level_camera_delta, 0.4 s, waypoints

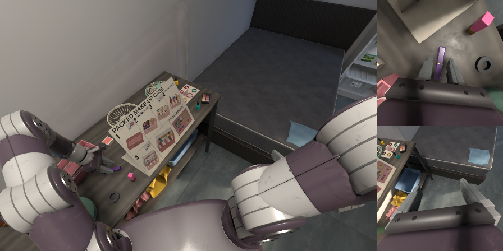R 357 527 280, 11 65 76, 99 0 -14, 94. L -377 749 341, 39 92 9, 21 0 -98, 36. Base. Head -12 51. Camera 789, 0 78 62, 100 0 0

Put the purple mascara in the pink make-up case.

R500500500 L501512499500501501500 B500500500
